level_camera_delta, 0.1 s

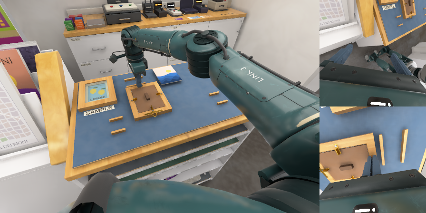R -96 397 529, 1 100 0, -38 0 93, 2. L -487 255 121, 45 81 38, 89 -36 -28, 110. Base. Head -20 46. Camera 440, 0 72 70, 100 0 0

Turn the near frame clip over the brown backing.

R502502496500465500498 L500500501 B500500500
